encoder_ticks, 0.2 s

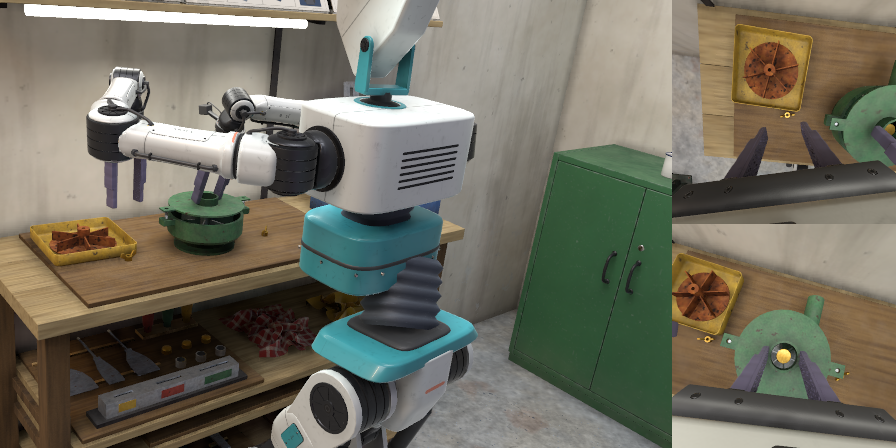R joints 84 5 -81 82 -116 91 72, 539 40 141, 34 2 -94, 4 -100 0, 55. L joints 91 41 -83 79 -91 97 48, 545 259 163, 0 0 -100, 17 -99 0, 62. Torso joints 316. Base. Camera -802 1047 708, 63 -70 -34, -71 -70 12
3002,2105,1121,2979,725,3083,2871,55,3079,2511,1099,2948,1013,3148,2594,62,316,0,0,2048

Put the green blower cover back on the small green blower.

2991,2108,1113,2985,714,3073,2877,45,3079,2512,1099,2950,1013,3148,2595,62,317,0,0,2048
